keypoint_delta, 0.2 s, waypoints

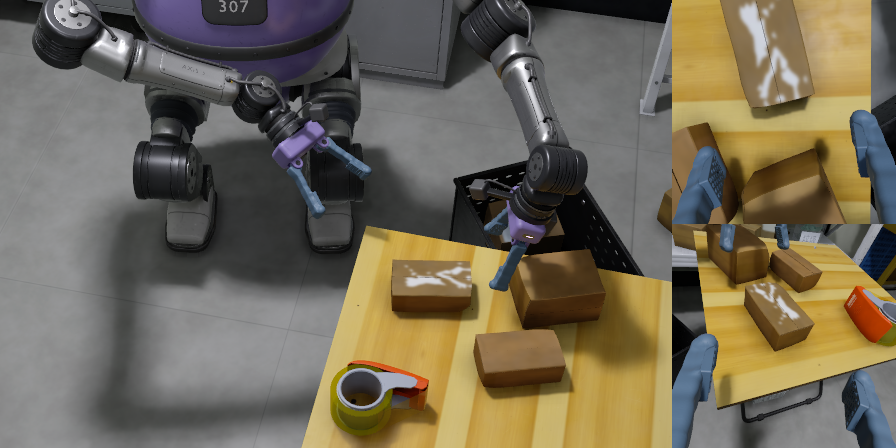R 14 1366 1244, 67 45 -59, -66 0 -75, 100. L 264 1389 1126, -31 95 0, 2 1 100, 100. Camera 2042, 0 76 65, 100 0 0

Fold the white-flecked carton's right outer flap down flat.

done
